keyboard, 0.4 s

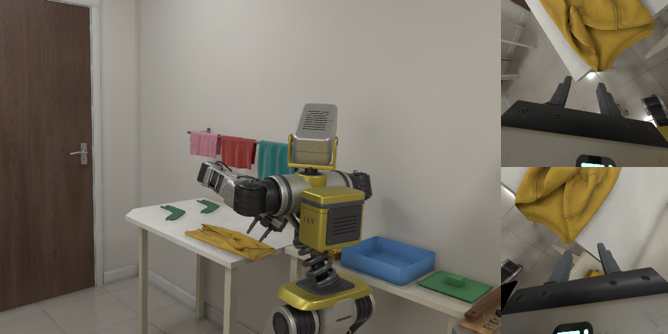R 140 524 1798, -27 83 49, -8 -53 85, 48. L 40 537 1684, -48 83 29, 84 53 -12, 48. Base. Camera 649, 1 16 99, 100 -4 0

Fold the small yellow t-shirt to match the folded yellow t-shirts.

R> d1 f25 s5 i9 q13 l1 z8 L> d3 f19 w6 k1 e13 j9 z8
